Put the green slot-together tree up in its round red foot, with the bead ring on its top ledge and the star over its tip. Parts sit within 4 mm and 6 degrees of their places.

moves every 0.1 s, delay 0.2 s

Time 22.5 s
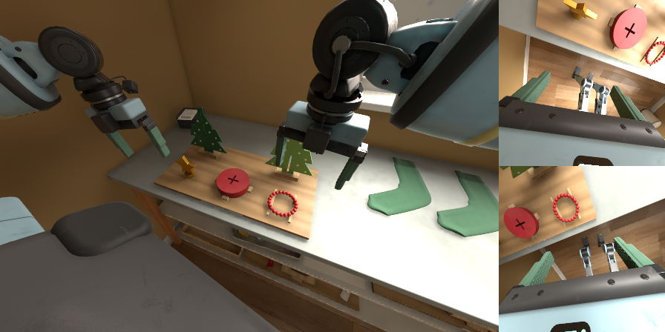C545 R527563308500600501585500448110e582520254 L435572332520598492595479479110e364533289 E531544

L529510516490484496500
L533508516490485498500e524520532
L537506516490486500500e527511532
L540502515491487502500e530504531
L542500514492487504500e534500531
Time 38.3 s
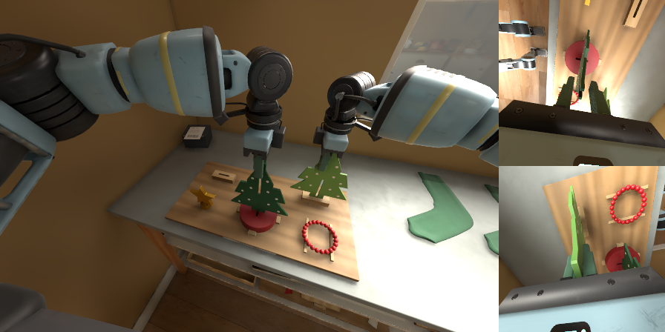C542 R552584341500600500468500405006e594531276 L506572325501600500532500595028e431519304 E510542

R495465498500493500500 L461483523
R492464497500488500500 L456491527
R490465496500484500500 L454495528
R489466495500482499500 L454497528
R489466494500482499500 L455497527e477502495
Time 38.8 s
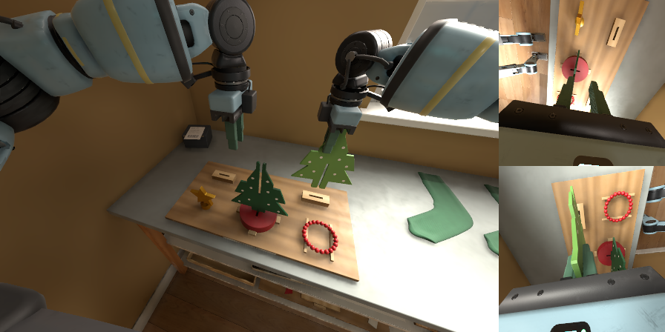C542 R550566340500600501482501402006e592523276 L488560336501600500532500595028e421514301 E510542

R489466495500482500500 L457497525e481500495
R489466495500482500500 L464496522
R489467495500482500500 L474498516
R489467495500482500500 L485499509
R490466495500483500500 L494499504
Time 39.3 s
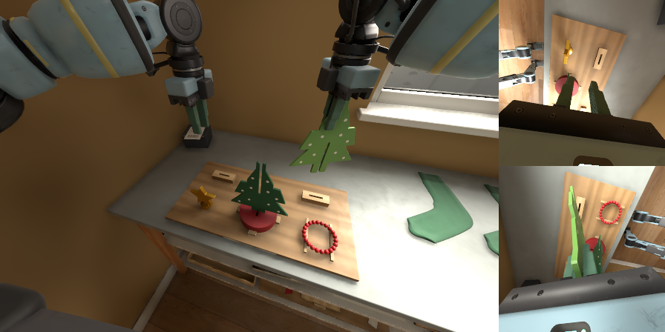C542 R543548337500600501517501401006e586515275 L466558349501600500532500595028e409517299 E510542

R488468495500483500500
R486471494500482500500
R484475493500482500500
R482479492500483500500
R479485491500482499500
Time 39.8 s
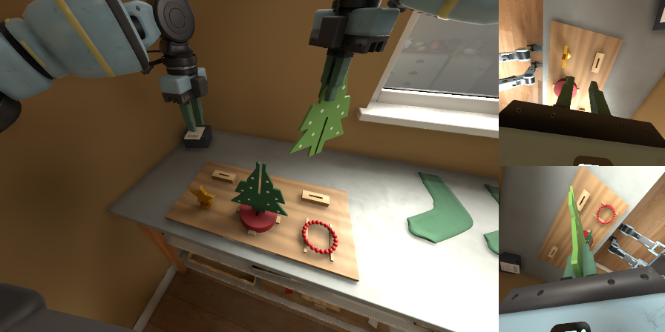C542 R536530334500600501549501413006e576507275 L463558351501600500532500595028e407517299 E510542

R476489490500482499500
R474493489500483500500
R472497487500483500500
R470500487500482500500
R469500487500482500500
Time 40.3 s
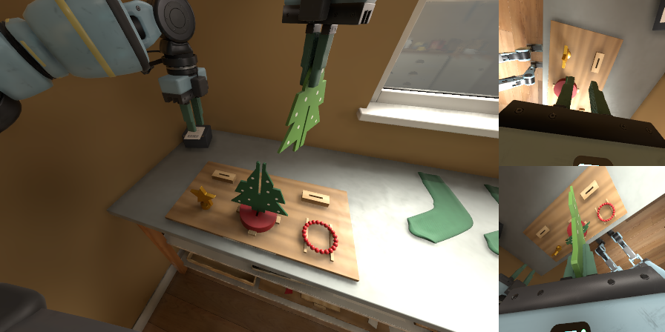C542 R524524329500600501576501435006e568503274 L463558351500600500532500595028e407517299 E510542

R470500487500483500500
R472501487500484500500
R477503490500487501500e490497499
R485507494500491501500e496499500
R493507497500496500500e499503502
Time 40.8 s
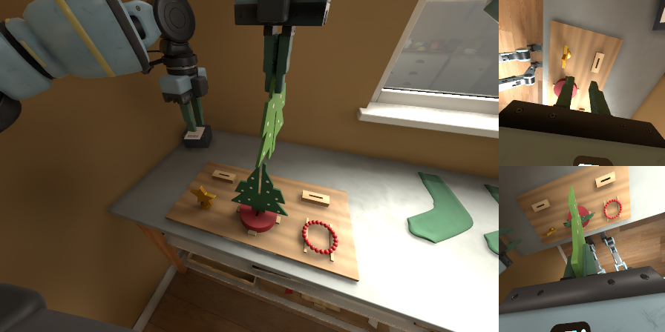C542 R507524321500600501593500462006e560503275 L463558351500600500532500595028e407517299 E510542

R498504499e501503501
hold
R500499500500500500500
hold
hold
R500503499500499500500
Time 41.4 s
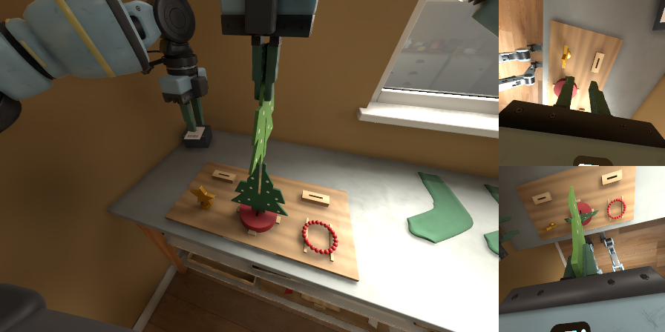C542 R504526320500600501595501468006e559503275 L463558351500600500532500595028e407517299 E510542

R500506499
R500508499500499500500
R500510500
R500512500
R500514500
